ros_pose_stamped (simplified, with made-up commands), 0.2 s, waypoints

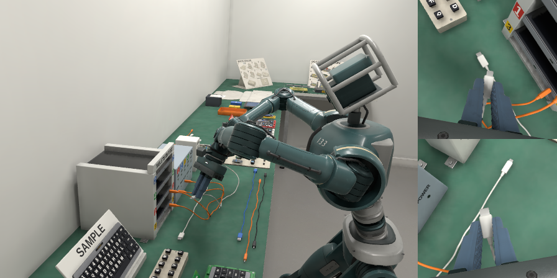R 495 -290 927, 34 -37 -87, -72 -69 1, 15. L 501 111 960, 34 37 -86, 74 -68 -1, 11. Base. Camera 239 1263 1544, 19 -93 -31, -98 -21 4
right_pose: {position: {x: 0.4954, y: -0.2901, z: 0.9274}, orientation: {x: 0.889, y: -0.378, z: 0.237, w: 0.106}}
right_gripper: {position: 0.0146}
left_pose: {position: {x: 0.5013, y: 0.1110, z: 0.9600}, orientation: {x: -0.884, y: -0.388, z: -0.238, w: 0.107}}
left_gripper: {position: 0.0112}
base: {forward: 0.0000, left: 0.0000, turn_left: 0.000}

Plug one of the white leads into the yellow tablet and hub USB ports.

right_pose: {position: {x: 0.4988, y: -0.2557, z: 0.9314}, orientation: {x: 0.916, y: -0.307, z: 0.244, w: 0.087}}
right_gripper: {position: 0.0000}
left_pose: {position: {x: 0.5250, y: 0.0994, z: 0.9630}, orientation: {x: -0.913, y: -0.313, z: -0.246, w: 0.087}}
left_gripper: {position: 0.0000}
